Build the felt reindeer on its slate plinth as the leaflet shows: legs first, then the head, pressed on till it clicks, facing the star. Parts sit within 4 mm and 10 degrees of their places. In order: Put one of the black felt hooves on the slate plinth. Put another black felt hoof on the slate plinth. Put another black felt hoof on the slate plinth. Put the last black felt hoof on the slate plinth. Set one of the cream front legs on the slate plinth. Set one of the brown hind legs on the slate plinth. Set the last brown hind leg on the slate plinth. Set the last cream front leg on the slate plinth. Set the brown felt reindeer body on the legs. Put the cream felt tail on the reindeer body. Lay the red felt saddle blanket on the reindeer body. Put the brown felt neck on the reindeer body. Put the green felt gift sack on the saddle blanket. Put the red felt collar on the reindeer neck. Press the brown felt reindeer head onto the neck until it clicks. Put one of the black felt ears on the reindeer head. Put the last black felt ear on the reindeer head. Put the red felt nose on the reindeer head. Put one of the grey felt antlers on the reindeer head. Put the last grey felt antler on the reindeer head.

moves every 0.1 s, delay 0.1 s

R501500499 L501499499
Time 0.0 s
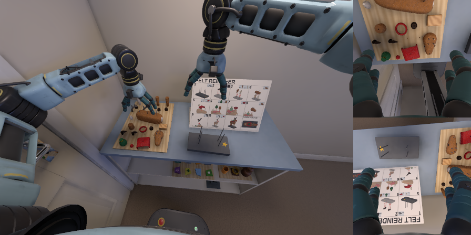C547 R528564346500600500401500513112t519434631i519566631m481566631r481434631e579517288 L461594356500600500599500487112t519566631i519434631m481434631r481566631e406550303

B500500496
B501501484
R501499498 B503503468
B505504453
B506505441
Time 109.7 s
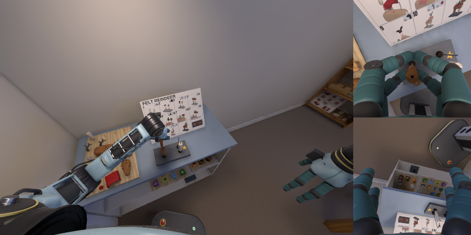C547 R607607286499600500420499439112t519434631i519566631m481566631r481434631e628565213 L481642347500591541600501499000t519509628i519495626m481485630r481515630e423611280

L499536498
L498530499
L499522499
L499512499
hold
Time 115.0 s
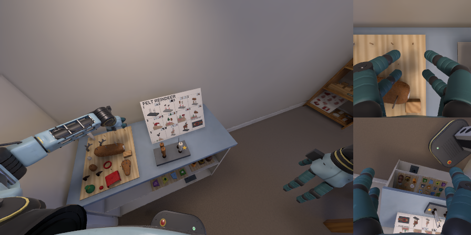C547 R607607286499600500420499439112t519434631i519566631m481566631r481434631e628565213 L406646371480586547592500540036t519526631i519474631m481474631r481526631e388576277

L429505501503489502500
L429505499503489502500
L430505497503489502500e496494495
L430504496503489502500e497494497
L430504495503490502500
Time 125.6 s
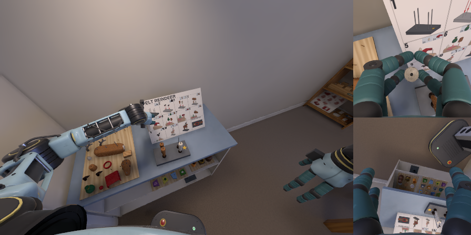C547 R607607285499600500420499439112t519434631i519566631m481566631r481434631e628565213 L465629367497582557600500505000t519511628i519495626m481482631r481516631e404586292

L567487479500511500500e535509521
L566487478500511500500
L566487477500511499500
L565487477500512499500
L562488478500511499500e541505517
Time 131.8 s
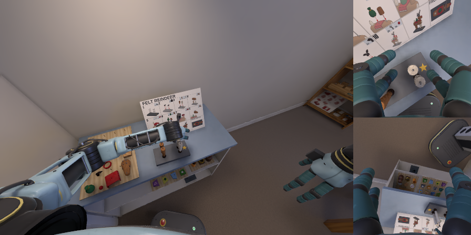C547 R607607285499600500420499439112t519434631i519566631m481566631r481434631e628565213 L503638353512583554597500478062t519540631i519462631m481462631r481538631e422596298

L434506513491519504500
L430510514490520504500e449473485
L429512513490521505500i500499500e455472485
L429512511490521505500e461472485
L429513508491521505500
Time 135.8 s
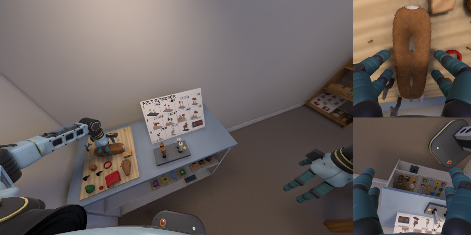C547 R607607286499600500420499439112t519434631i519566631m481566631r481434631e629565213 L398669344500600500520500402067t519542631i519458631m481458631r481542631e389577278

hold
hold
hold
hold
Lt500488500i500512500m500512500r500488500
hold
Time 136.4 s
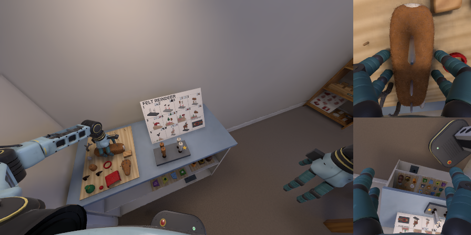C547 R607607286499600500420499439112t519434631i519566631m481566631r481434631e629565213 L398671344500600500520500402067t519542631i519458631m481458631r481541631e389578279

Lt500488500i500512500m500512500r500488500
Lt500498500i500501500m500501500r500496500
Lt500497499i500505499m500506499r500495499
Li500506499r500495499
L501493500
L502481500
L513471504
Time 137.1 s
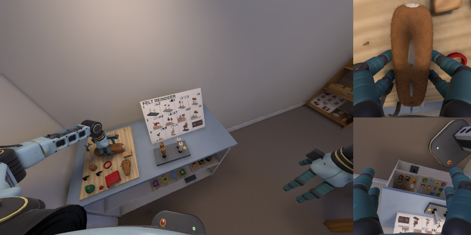C547 R607607286499600500420499439112t519434631i519566631m481566631r481434631e629565213 L399671344500600500520500402048t519532631i519467631m481467631r481533631e389577278

L531467509500499500500
L550468514500498500500
L562471518500497500500
L567473519
L569474517500498500500t500498500
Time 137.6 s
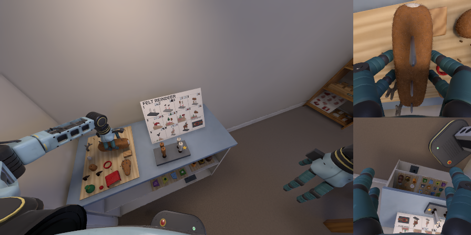C547 R607607286499600500420499439112t519434631i519566631m481566631r481434631e629565213 L413659349500600500522500402047t519531630i519468631m481468631r481532631e391577282

L569473513500498500500i500503500
L570473510500497500500e525506527
L571473506500497500500
L571473503500497500500
L571473499
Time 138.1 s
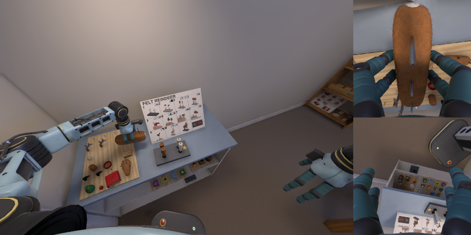C547 R607607285499600500420499439112t519434631i519566631m481566631r481434631e628565213 L441649355500600500526500403046t519531631i519469631m481469631r481532631e401580293

L571473495500498499500
L570473491500498499500
L569474487500497499500
L569474483500497500500m500502500e536501522
L568474480500497500500
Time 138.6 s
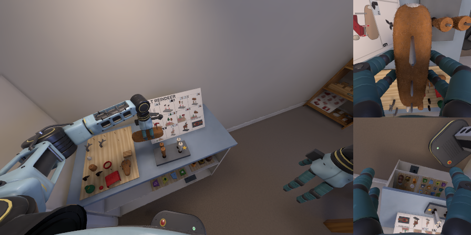C547 R607607285499600500420499439112t519434631i519566631m481566631r481434631e628565213 L468639353500600500529500404045t519531631i519469631m481469631r481531631e413582302

L567476478
L566479477500498500500
L555491480
L536507486
L517516492500499499500
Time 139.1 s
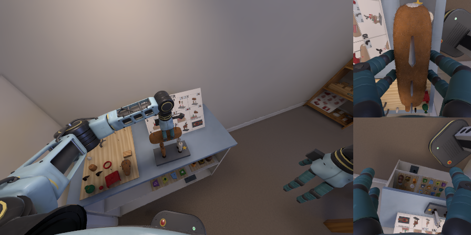C547 R607607285499600500420499439112t519434631i519566631m481566631r481434631e628565213 L495632345499600500532500405045t519531631i519469631m481469631r481531631e428583308

L504515496
hold
hold
L499500499
hold
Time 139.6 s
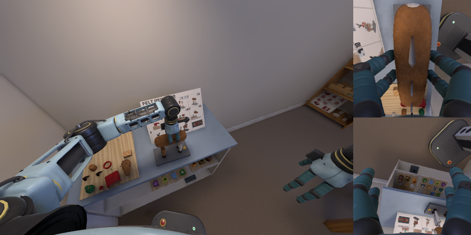C547 R607607285499600500420499439112t519434631i519566631m481566631r481434631e628565213 L497636344500600500533500405045t519531631i519469631m481469631r481531631e429585307

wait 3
L498499499
L498499499
hold
hold
L498503500501500500500
L498507500
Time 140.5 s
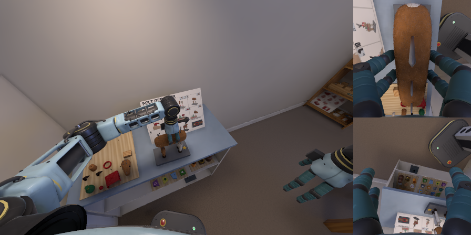C547 R607607285499600500420499439112t519434631i519566631m481566631r481434631e628565213 L496636344500600500533500405045t519531631i519469631m481469631r481531631e429585307

L498509500
L498509499
hold
hold
L499501499
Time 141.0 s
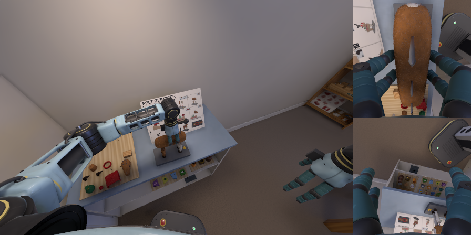C547 R607607285499600500420499439112t519434631i519566631m481566631r481434631e628565213 L496639344500600501533501405045t519530631i519469631m481469631r481531630e429586307

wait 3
Li500501500m500501500r500499500
Lt500501500i500499500m500499500r500501500
Lt500504500i500496500m500496500r500504500
Lt500506500i500494500m500494500r500506500
Lt500510500i500490500m500490500r500510500
hold
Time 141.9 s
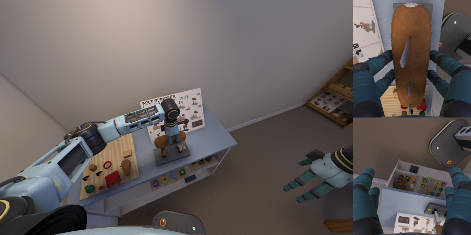C547 R607607285499600500420499439112t519434631i519566631m481566631r481434631e628565213 L496639344500600501533501405053t519535631i519465631m481465631r481534630e429586307

Lm500495500
Li500498500
hold
L499498499r500501501
L499493499
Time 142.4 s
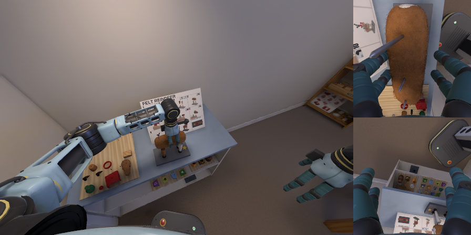C547 R607607285499600500420499439112t519434631i519566631m481566631r481434631e628565213 L496639344500600501533501405066t519541631i519459631m481459631r481541630e429586307

L499486499
L499481499
L499479499
L499484499
hold
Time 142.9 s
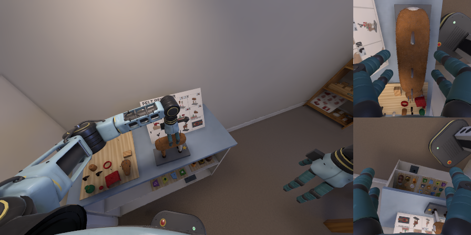C547 R607607285499600500420499439112t519434631i519566631m481566631r481434631e628565213 L496634344500600501532501405066t519541631i519459631m481459631r481542631e429584308

hold
hold
hold
L499492499
L499484499e499491504
L499478499
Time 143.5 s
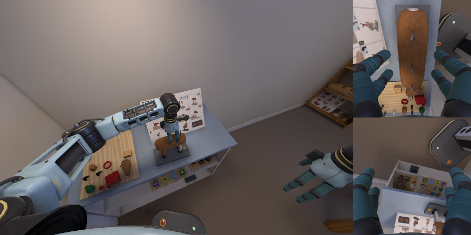C547 R607607285499600500420499439112t519434631i519566631m481566631r481434631e628565213 L496631344500600501532501405066t519541631i519459631m481459631r481542631e429583308

L499478500
L499484499
hold
hold
hold
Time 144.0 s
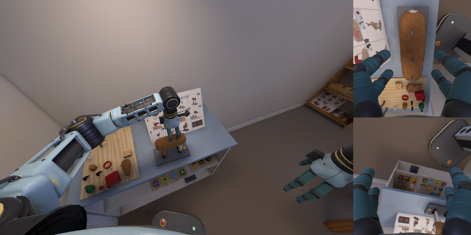C547 R607607285499600500420499439112t519434631i519566631m481566631r481434631e628565213 L496625344500600501533501405066t519541631i519459631m481459631r481542631e428581309

hold
L499499499
R499494499e501493501 L499495499e500495500
R499486499e501485501 L499487499e500487500
R499477499e501477502 L499477499e500479500
R498469499e501472502 L498469499e500473501
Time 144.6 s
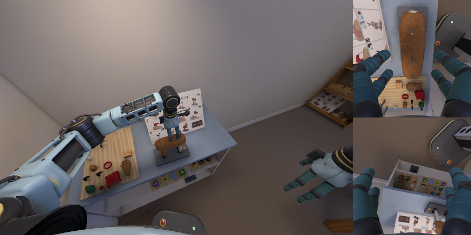C547 R607607285499600500420499439112t519434631i519566631m481566631r481434631e628565213 L496624344500600501532501405066t519541631i519459631m481459631r481542631e428580309

R498468498e501472502 L498467499e501472501
R499469499e501472502 L499469499e501472501
R499472499e501473502 L499472500e501473500
R499474499e500473501 L499475500e501474500
R499480499e500473500 L499480499e500476499
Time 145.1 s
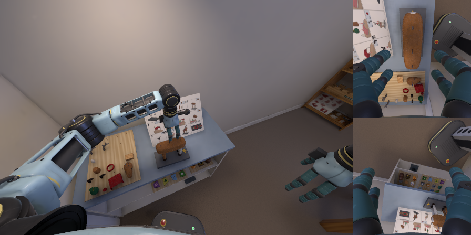C547 R607605285499600500420499439112t519434631i519566631m481566631r481434631e628565213 L496623344500600501533501405066t519541631i519459631m481459631r481542631e428580310

hold
hold
hold
R499498499
hold
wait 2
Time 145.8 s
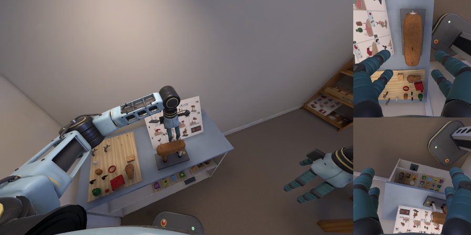C547 R607607285499600500420499439112t519434631i519566631m481566631r481434631e628565213 L496624344500600501533501405066t519541631i519459631m481459631r481542631e428580309

L498487499t500491501i500508500m500509500r500492500
L494479499500503499500t500487501i500512500m500512500r500489500
L478483498500515498500t500488500i500512500m500512500r500489500
L460497496499529496500i500512500m500511500r500488500
L444513495499540495500t500494500i500505500m500505500r500495500
L437522494498546495500t500496500i500505500m500505500r500494500
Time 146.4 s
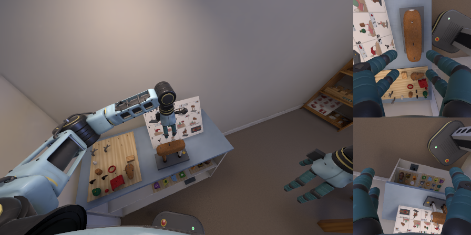C547 R607607285499600500420499439112t519434631i519566631m481566631r481434631e628565213 L487621343503600500509500400037t519527631i519473631m481473631r481528632e418579306

L434528494498548495500i500504499m500504499r500495499
L435530494497548495500t500496499i500507498m500507498r500492498
L436530494497548495500t500499500i500501500m500501500r500499500
L436530494497549495500
L436530495496549496500e471489475
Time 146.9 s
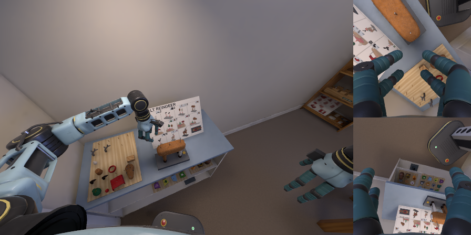C547 R607607285499600500420499439112t519434631i519566631m481566631r481434631e628565213 L465632341508599494453498412029t519523631i519478630m481478630r481523631e400578294

L435530495496549496500t500501500r500501500
L435530494495549497500
L435530494495549497500
L436530494494549498500
L437530494494549499500
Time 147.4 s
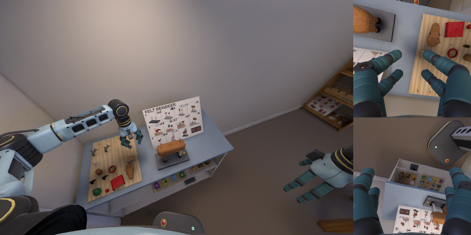C547 R607607285499600500420499439112t519434631i519566631m481566631r481434631e628565213 L437645339505598481406499466032t519524631i519476631m481476631r481524631e393575286

L437530494494549500500
L437530494494549501500
L437530494495549502500
L437529494495549503500
L437529494495549504500
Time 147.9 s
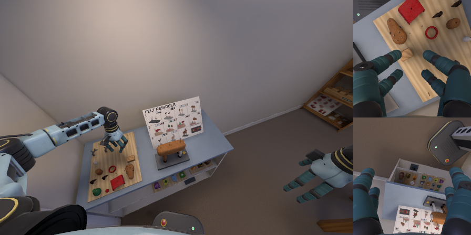C547 R607607285499600500420499439112t519434631i519566631m481566631r481434631e628565213 L415656337492596475403499525032t519524631i519476631m481476631r481524631e392576284

L437530493495549504500
L438530493496549505500
L438530493497550505500
L438530493497550506500
L438530493497550506500
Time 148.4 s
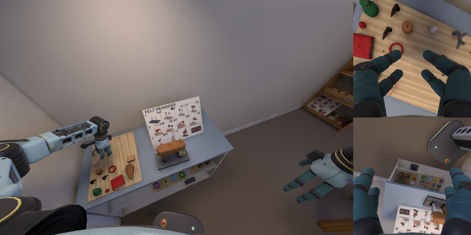C547 R607607285499600500420499439112t519434631i519566631m481566631r481434631e628565213 L389668334472594481439498579032t519524631i519476631m481476631r481524631e390577280

L438530493498549507500
L441529493498547506500
L455530494499536505500
L471529496499524503500
L487521498
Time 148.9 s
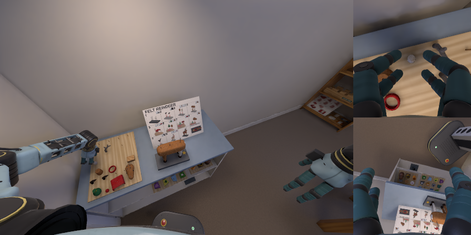C547 R607607286499600500420499439112t519434631i519566631m481566631r481434631e629565213 L367680332459591498495500600032t519524631i519476631m481476631r481524631e389579277

L496512500
hold
hold
hold
hold
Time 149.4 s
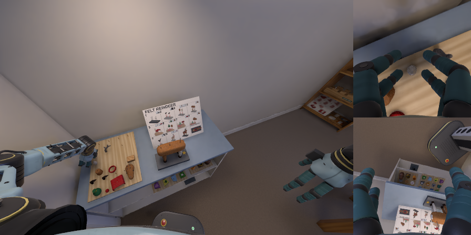C547 R607607285499600500420499439112t519434631i519566631m481566631r481434631e629565213 L364685332458591501502500600032t519524631i519476631m481476631r481524631e390580277

hold
hold
L502500500
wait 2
L501499499
hold
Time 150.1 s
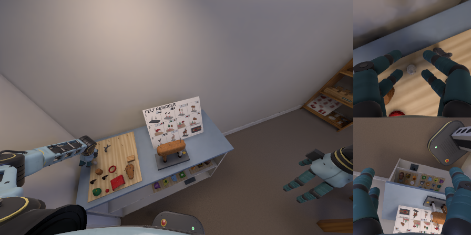C547 R607607285499600500420499439112t519434631i519566631m481566631r481434631e629565213 L365685332458591501502500600032t519524631i519476631m481476631r481524631e390581278

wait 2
L499508498e504503505
L498516498
L499522498
L499522499
L500516499
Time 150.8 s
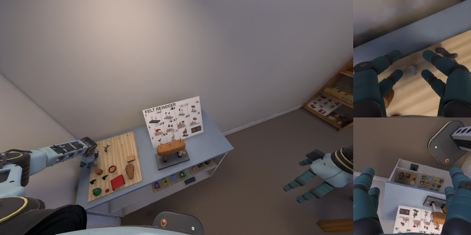C547 R607607286499600500420499439112t519434631i519566631m481566631r481434631e629565213 L365689332458591501502500600032t519524631i519476631m481476631r481524631e393584280

L500509499501501501500
hold
hold
L500499499500500500500
hold
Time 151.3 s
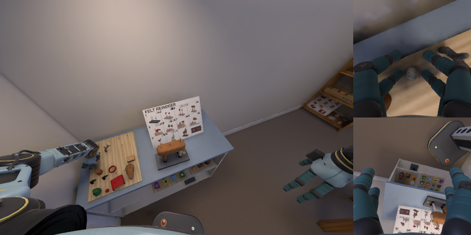C547 R607607285499600500420499439112t519434631i519566631m481566631r481434631e629565213 L365693332457590502503500600032t519524631i519476631m481476631r481524631e394586280

hold
hold
Lt500494500i500505500m500505500r500495500
Lt500490500
Lt500495500i500505500r500495500
